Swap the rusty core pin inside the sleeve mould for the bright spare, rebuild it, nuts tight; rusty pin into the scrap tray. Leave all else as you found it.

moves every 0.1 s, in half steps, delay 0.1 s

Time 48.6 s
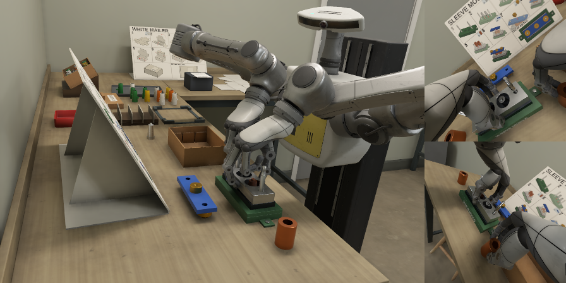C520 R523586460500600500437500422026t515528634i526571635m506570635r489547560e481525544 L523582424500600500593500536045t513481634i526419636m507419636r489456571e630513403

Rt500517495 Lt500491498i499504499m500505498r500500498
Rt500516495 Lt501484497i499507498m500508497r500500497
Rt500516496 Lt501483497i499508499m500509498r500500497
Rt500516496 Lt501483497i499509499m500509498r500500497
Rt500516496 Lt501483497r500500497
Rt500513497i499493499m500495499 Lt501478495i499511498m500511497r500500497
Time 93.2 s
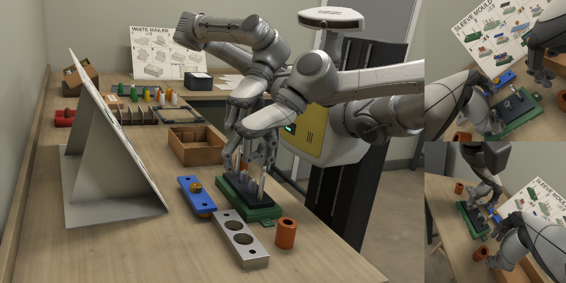C520 R523571460500600500437500422042t514522634i526580635m507580635r489544571e483517546 L523573424498600502593501536062t512489634i526410635m507410635r489456570e633511404

L494456466t500495500i500503500m500503500
L490478443t500499500i500501500m500501500
L487492421497498499500
L485496406
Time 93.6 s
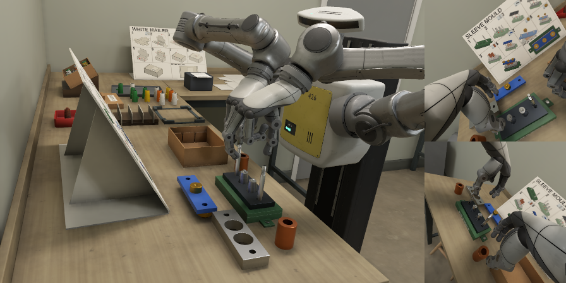C520 R523571460500600500437500422042t514522634i526580635m507580635r489544571e483517546 L521563414499600502593500536057t513486634i526412635m507412635r489456571e634512404

L482498401497500499500
L484502404
L488512422496498500500
L493524444
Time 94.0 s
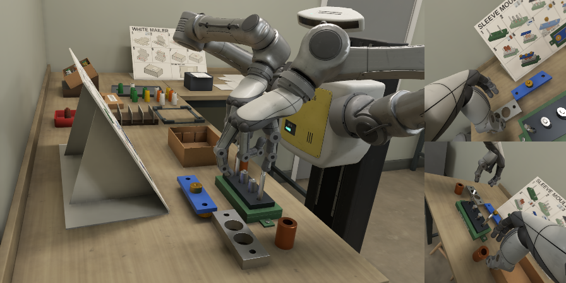C520 R523571459500600500437500422042t514522634i526580635m507580635r489544571e483517547 L517564392500600502593499536059t512487634i526412635m507412635r489456571e630511404

L497538469
L500548489e491514491
L500544500
L501530502
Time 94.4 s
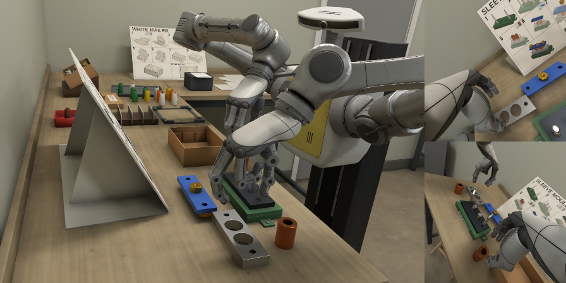C520 R523571460500600500437500422042t514522634i526580635m507580635r489544571e483517547 L516573386500600500593500537059t512487634i526412635m507412635r489456571e628513403

L502514504
L502502504
hold
hold
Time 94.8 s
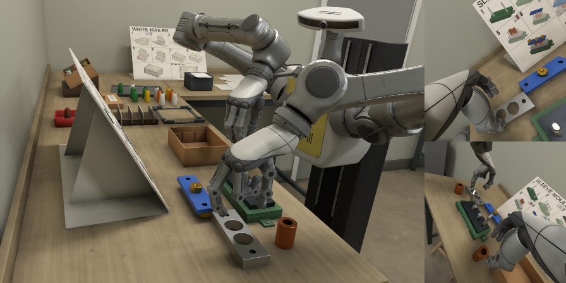C520 R523571460500600500437500422042t514522634i526580635m507580635r489544571e483517547 L516576386500600500593500537059t512487634i526412635m507412635r489456571e629513403

hold
L502508504500502500500
L502522504t500493500i500503500m500503500r500500499
L503538501t500499500i500501500m500501500r499500500
L503548501500502500500t500493500i500504500m500504500r500500499
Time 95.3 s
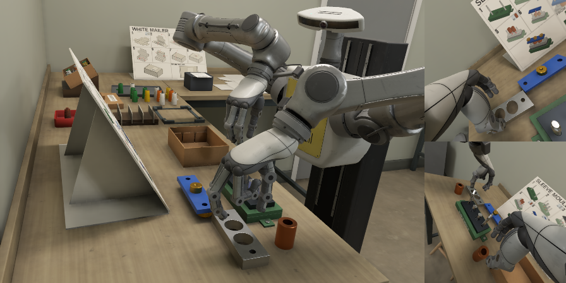C520 R523571460500600500437500422042t514522634i526580635m507580635r489544571e483517547 L516580386500600500593500536054t513484634i526413635m507413635r489456571e628514402

L501544502t500502500i500499500m501500500r500500501
L501534502t500499500i500501500m500501500
L503524503t500498500i500504500m500504500
L502518504t501496500i500505500m500505500
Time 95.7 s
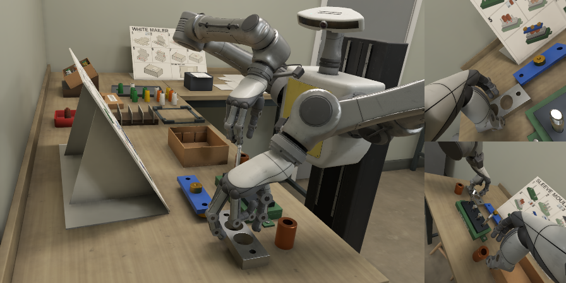C520 R523571459500600500437500422042t514522634i526580635m507580635r489544571e483517547 L516588386500600500594500535053t513483634i526414635m507414635r489456572e626514402

L502508504t501496500i500505500m500505500
Lt500501500i500505500m500505500
Lt500493499m500504499r500500499
Lt502474494i499512497m499512496r500500497
Lt504458486i498520495m499519493
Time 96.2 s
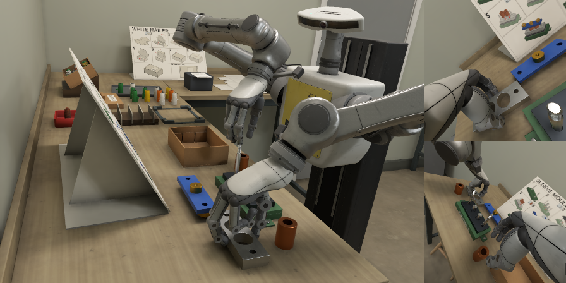C520 R523571459500600500437500422042t514522634i526580635m507580635r489544571e483517547 L517591386500600500594500535044t514480634i526420636m507420635r489456571e626515401

Lt505454482i497523493m499522491r500500497
Lt505454482i497525493m499524491r500500497
Lt505454482r500500497
L501498502t505454482r500500497
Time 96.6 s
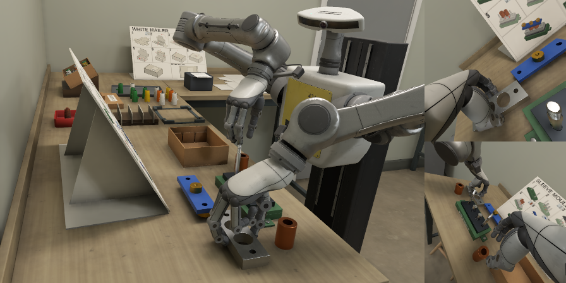C520 R523571460500600500437500422042t514522634i526580635m507580635r489544571e483517547 L517591386500600500594500535041t514478634i525420635m507420635r489456567e626515401

Lt505454481r500499497
L501496502t505454481r500499497
L501486502t505454481r500499497
L501474502t505454481r500499497
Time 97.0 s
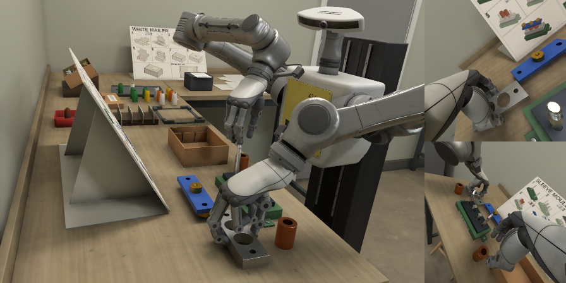C520 R523571460500600500437500422042t514522634i526580635m507580635r489544571e483517547 L517591386500600500594500535041t514478634i526420635m507420635r489456563e626515401

L500456504t505454481
L501440506t505454481r500499499
L502414504t505454481r500499499
L502400504t505454481
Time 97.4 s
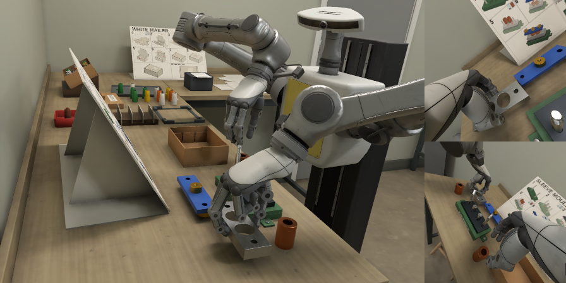C520 R523571459500600500437500422042t514522634i526580635m507580635r489544571e483517547 L517582386500600500594500535041t514478634i526420635m507420635r489454560e629513403

L501398508t505454481e501486508
L501404517t504454481
L505426535t504454481
L510448557t504454481
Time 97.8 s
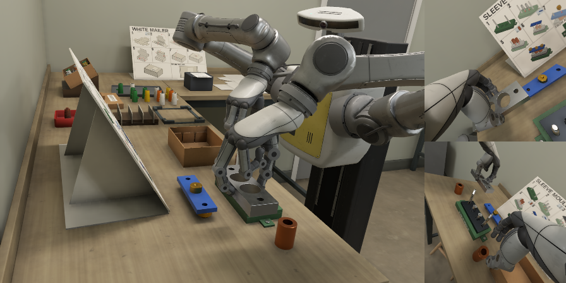C520 R523571459500600500437500422042t514522634i526580635m507580635r489544571e483517547 L517562388500600500594500535041t514478634i525420635m506420635r489454560e630511404

L514472581t504454481
L517486597500498500500t504454481
L518492604t504454481
L517494602t504454481
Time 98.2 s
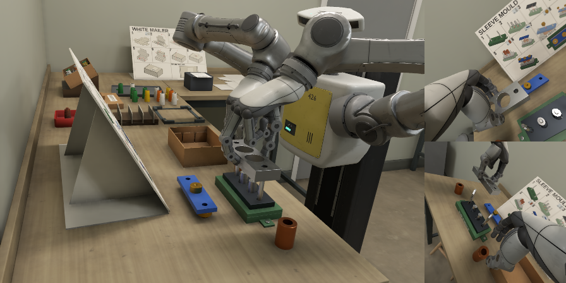C520 R523571459500600500437500422042t514522634i526580635m507580635r489544571e483517547 L520559403500600500593500536041t514478634i525420635m506420635r489454560e633511405

L515496588t504454481
L513498569t504454481
L509506544t504454481
L504512524t504454481
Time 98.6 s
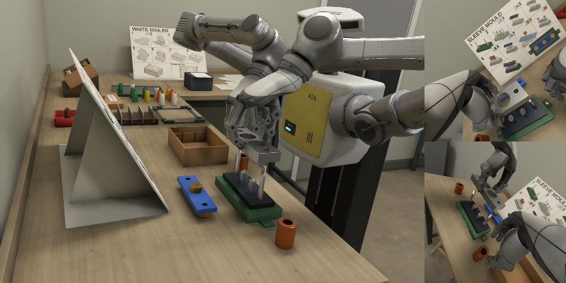C520 R523571460500600500437500422042t514522634i526580635m507580635r489544571e483517547 L523559421500600499593501536041t514478634i525420635m506420635r489454560e634508407

L503506512t504454481
L502498505t504454481
L502494504t503454481
Lt503454481
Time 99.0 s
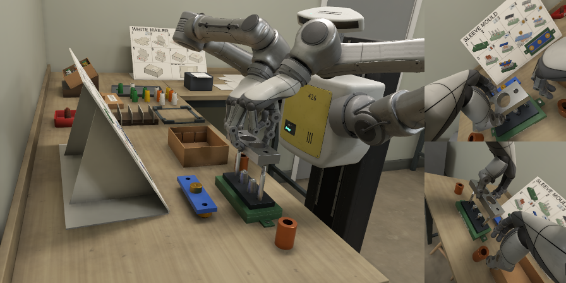C520 R523571459500600500437500422042t514522634i526580635m507580635r489544571e483517546 L523562424500600500593500536041t514478634i525420635m506420635r489454560e633508407

Lt503454481
Lt503454481
Lt503454481
Lt503454481
Lt503454481
L501498502500498500500t503454481
L502502499501498497500t503454481
L503504501t503454481
L503504503t503454481
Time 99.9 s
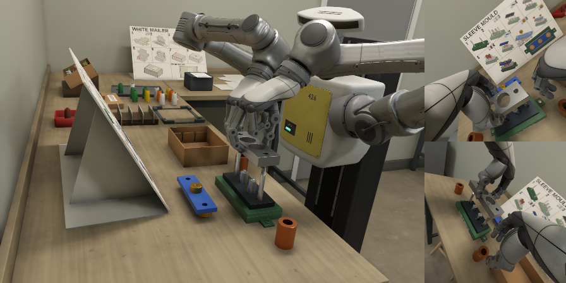C520 R523571459500600500437500422042t514522634i526580635m507580635r489544571e483517547 L523563423501600501593499537041t514478634i525420635m506420635r489454560e633508407

L502504504t503454481e497508493
L502504504t503454481e495508493
L501504502t502454481e497502497
L502504504t502454481e497500499
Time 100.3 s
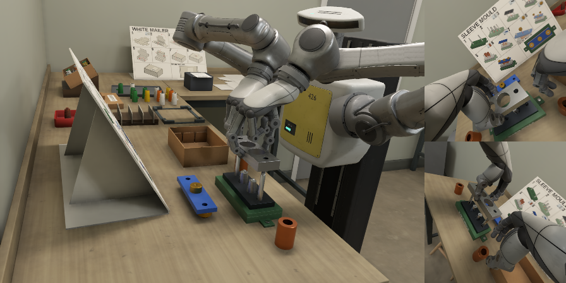C520 R523571459500600500437500422042t514522634i526580635m507580635r489544571e483517547 L523565423501600501593499537041t514478634i525420635m506420635r489454560e633509406

Lt502454481e498500501
Lt502454482
Lt502454482
Lt502454481
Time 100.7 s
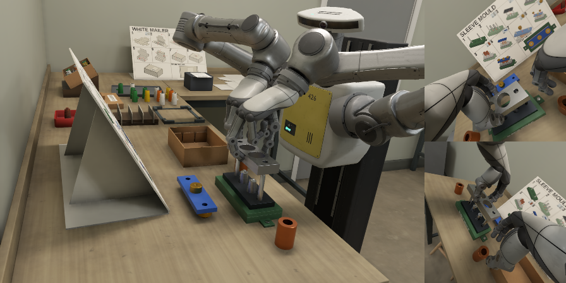C520 R523571459500600500437500422042t514522634i526580635m507580635r489544571e483517547 L524566423501600501593499537041t514478634i525420635m506420635r489454560e633510406

R502500504 L501494502t502454481
R502510504 L501504502t502454481
R501522502 L502514504t502454481
R503536501 L502526504t502454481
R503546501 L502534504t502454481
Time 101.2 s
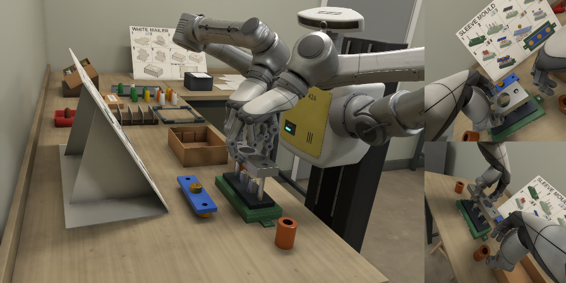C520 R523575459500600500437500422042t514522634i526580635m507580635r489544571e482519546 L523570423501600501593499537041t514478634i525420635m506420635r489454560e632510405

R501542502 L502536504t502454481
R502534504t500503500i500498500m500498500 L501534502t502454481
R502524504t501506500i500495500m500495500 L502526504t502454481
R502520504m500495500 L502518504t501454481
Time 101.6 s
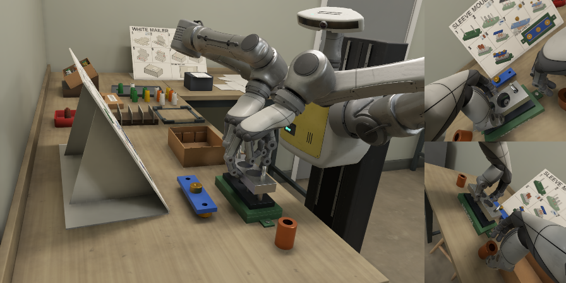C520 R523583459500600500437500422041t514522634i526579635m507579635r489544571e482523544 L523578423501600501593498537041t514478634i526421635m507420635r489454560e631511404

Rt501505500i500495500m500495500 L502514504t501454481
R502502504t500499500i500495500m500495500 L502510504t501454481
Rt500499500i500495500m500495500 L501502502t501454481
Ri500498500m500495500 Lt501454481m500523492
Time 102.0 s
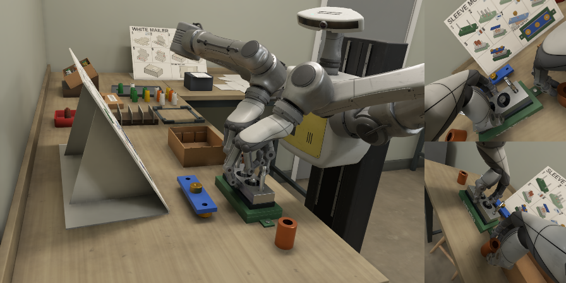C520 R523586459500600500437500422030t515526634i526572636m507572635r489544571e481524544 L523582424501600501593499537041t514478634i525421635m506420635r489454560e630511404

Rt501505499m500499499 Lt501454481
Rt501513497i499496498m500497498r500500498 Lt501454481
Rt502517496i499493498m500495497r500500497 Lt501454481
Rt501515496r500500497 Lt501454481
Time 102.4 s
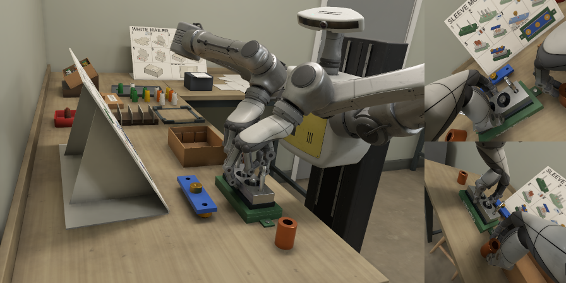C520 R523586459500600500437500422027t515528634i526571635m507570635r489544570e481524544 L523582423501600501593499537041t514478634i526421635m508420635r489454560e630511404

Rt501514497m499494498r500500497 Lt501454481
Rt501514497r500500497 Lt501454481
Rt501514497i498492498r500500497 L502502504t500464488i498519495m499518494
Rt501514497m500494498r500501497 L502500504t499487498i499506499m500506499
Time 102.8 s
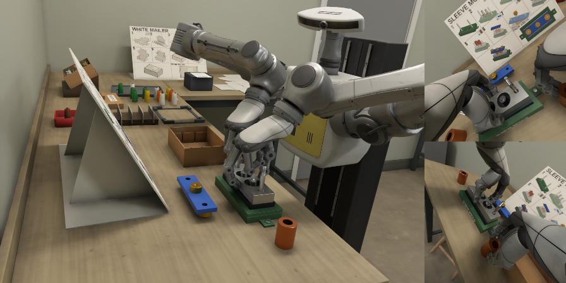C520 R523586459500600500437500422026t515528634i526571635m506570635r489544566e481524544 L523582423501600501593499537041t514478634i526421635m508420635r489454560e630511404

Rt501514497r500501497 Lt500501500i500499500m500500501
Rt500515496r500501497 Lm500499500
Rt500515496r500501497 Li500499500
Rt500516496 Lt500500499m500500499
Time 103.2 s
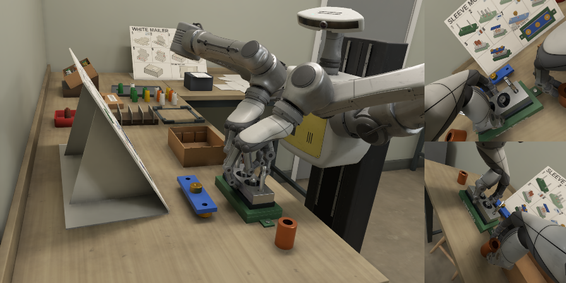C520 R523586459500600500437500422026t515528634i525571635m506570635r489545562e481524544 L523583424501600501593499537046t513480634i526419635m508418636r489454560e630511404

Rt500516496m500494498r500501499 L501496502t500502500i500498500m500498500
Rt500516496i499491498r500501499 L501484502t499507500i500494500m500494500r500501503
Rt500516496 L501466502t499507500i500492500m499492500r500501506
Rt500516496 L502442504t499503500i500495500m499495500r500501507
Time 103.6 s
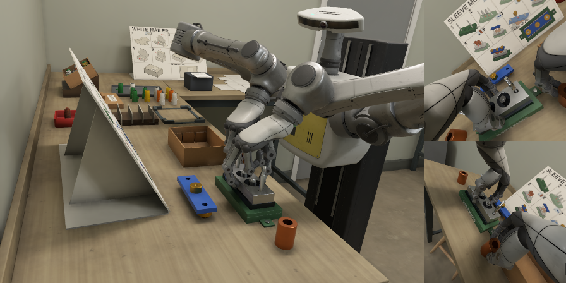C520 R523586459500600500437500422026t515528634i526571635m506570635r489546560e481524544 L523581423501600501593499537054t513485634i526414635m508414636r489454562e631511404

R501496502t500516496 L502426504t501496500i500503500m499503500r500502508
R501484502t500516496 L504428498500502500500t501493500
R501466502t500516496 L505440491500504500500i500505500m500505500
R502442504t499516496 L512462477500512500500t501496500i500505500m500505500r500500501
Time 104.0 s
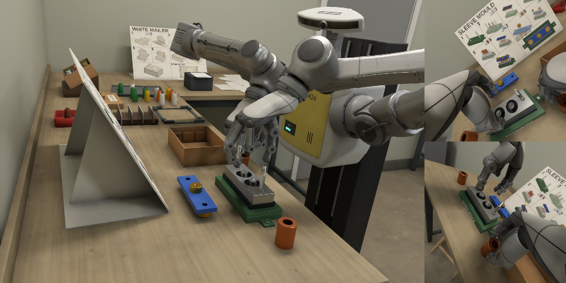C520 R523585459500600500437500422026t515528634i526571636m506570635r489546560e481524544 L524568423501600501593499536052t513483634i526414635m507414636r489457570e633510406

R501420502t499516496 L519482459500518500500i499502500m500502500
R501404497t499516496 L527492438500526500500t501482497i499509499m500509498r500500498
R501402493498500501500t499516496 L531496423498532501500t500499500i500502500m500502500r500500501
R502418475496500502500t499516496 L533498417498534501500t500493499i500506499m500506499r500500499
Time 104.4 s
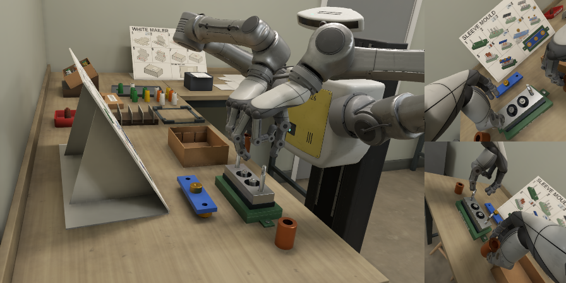C520 R523566459500600500437500422026t515529634i526571636m506570635r489546560e485513547 L528563412500600501598499520032t515471633i525422635m507422635r489457570e642521401

R499436454495500502500t499516496 L533498417497534499500t499508502i500498501m500498501r500500501
R499462428493500505500t499516496 L533500422497532499500t499505501i500498500
R499484413491500509500t499516496 L530502430498530501500
R501496412491500509500t499516496 L522514446498522501500
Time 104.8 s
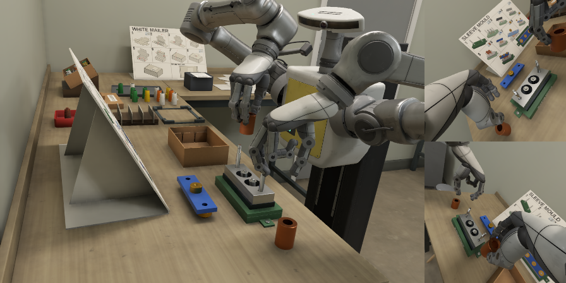C520 R522555446497600497437495422026t515529634i526571636m506570635r489546560e492510538 L535563393500600501600500495039t514477634i525421635m507421635r489457571e646529399

R501502423490500507500t498516496 L516526467497514499500
R499516448t498516496 L509530485497508499500
R500534471493500503500t498516496 L503526497
R500546489t498516496 L502516504500500500500
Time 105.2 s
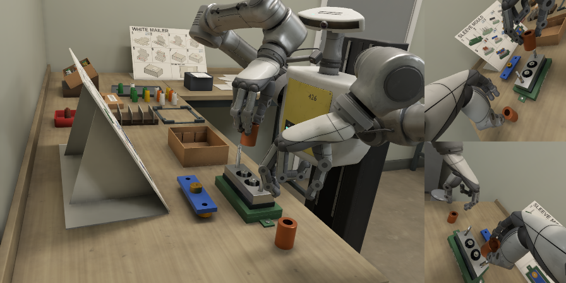C520 R522558430493599492437490423026t515529634i526571636m506570635r489546560e497513530 L538569386500600500599500485041t514478634i525421635m507421635r489457571e647531399

R502546499t498516496
R502538504t498516496
R502528504t498516496
R502514504t498516496
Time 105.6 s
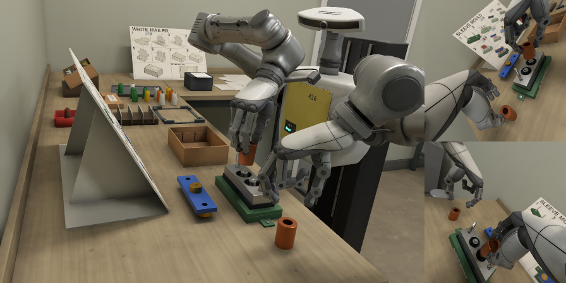C520 R522568429492599490437488423026t515529634i526571636m506570635r489546560e495517529 L538571386500600500599500485041t514478634i525421635m507421635r489457571e647531399

Rt498516496
Rt498516496
Rt498516496
Rt497516496
Rt497516495
Rt497516495i499491497
Rt497516496
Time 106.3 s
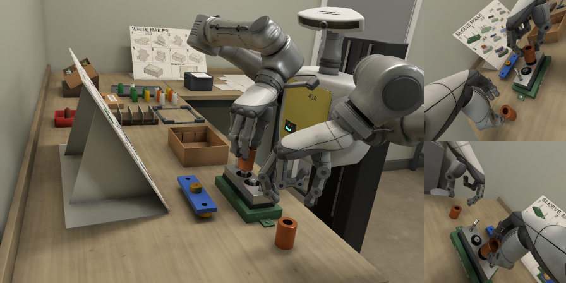C520 R522569429492599490437488423026t515529634i526571636m506570635r489546560e495517529 L538571386500600500599500485041t514478634i525421635m507421635r489457571e647531399

Rt497516496 L501500502
R499502503t497516496 L501508502
R499510503t497516495 L501520502
R499512503t497516495 L500536500
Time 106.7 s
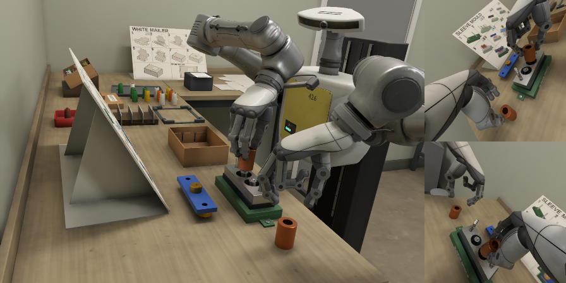C520 R522569429492599490437488423026t515528634i526571635m507570635r489546560e495517529 L538572386500600500599500485041t514478634i525421635m507421635r489457571e647531399

R501510502t497516495 L500548500
R501506502t497516496 L501542502
R502502504t497516496 L502532504t500497500i500501500m500502500
Rt496516496 L502524504t501494500i500504500m500505500
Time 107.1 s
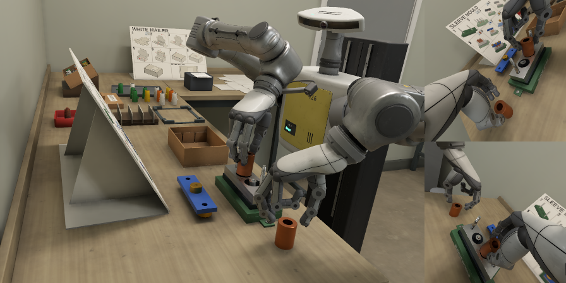C520 R521572429492599490437488423026t515528634i526571635m507570635r489546560e495519528 L537582385500600500599500485041t514478634i525421635m507421635r489457571e648533399

R504498505t496516496 L502518504m500505500
R504498505502500499500t496516496 L502510504t501495500i500504500m500505500
R502498504505500496500t496516496 Lt500501500i500504500m500505500
R498498501508500492500t496516496 Li500504500m500505500
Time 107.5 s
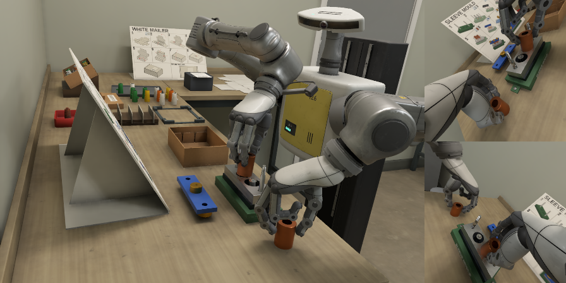C520 R522573430493599491437489423026t515528634i526571635m507570635r489546560e495519528 L537586386500600500599500485030t515473634i525425635m507427636r489457571e648533398

R497498499511500491500t496516495 Li500504501m500501500
R499500498510498493500t496516495 Li500504500
R499504498508498494500t496516495 Li500505500
Rt496515496 Lt501493499i500503499m500504499
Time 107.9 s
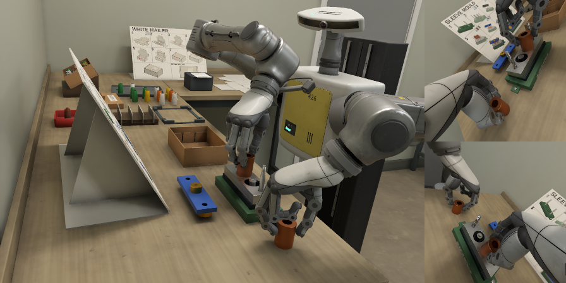C520 R521573429499600499437498422026t515529634i526571635m507570635r489546560e495522526 L537586386500600500599500485030t514475634i526429636m507429636r489457571e648533398

Rt496515496 Lt501486497i499505498m500507497r500500497
Rt496515496 Lt501486497i499505498m500507498
Rt496515496 Lt501487497i499506498r500500497
R501498502t496515496 Lt501487497i499507498r500500497
